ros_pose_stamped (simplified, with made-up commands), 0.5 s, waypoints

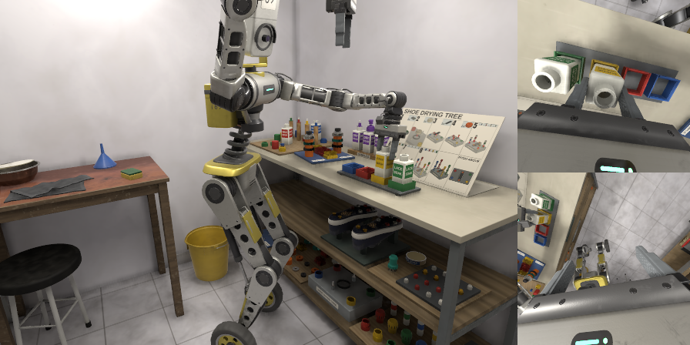R 407 -225 1295, 0 0 -100, 0 -100 0, 110. L 529 134 901, -9 -11 -99, -75 66 0, 52. Base. Camera 542 -1181 1231, -36 88 -30, 93 37 -4
right_pose: {position: {x: 0.4072, y: -0.2250, z: 1.2947}, orientation: {x: -1.000, y: 0.000, z: 0.000, w: 0.000}}
right_gripper: {position: 0.1100}
left_pose: {position: {x: 0.5290, y: 0.1343, z: 0.9013}, orientation: {x: 0.414, y: -0.908, z: 0.030, w: 0.066}}
left_gripper: {position: 0.0518}
base: {forward: 0.0000, left: 0.0000, turn_left: 0.000}

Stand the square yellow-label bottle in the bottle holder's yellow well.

right_pose: {position: {x: 0.4071, y: -0.2249, z: 1.2948}, orientation: {x: -1.000, y: 0.000, z: 0.000, w: 0.000}}
left_pose: {position: {x: 0.5290, y: 0.1343, z: 0.8843}, orientation: {x: 0.415, y: -0.907, z: 0.029, w: 0.064}}
left_gripper: {position: 0.0478}
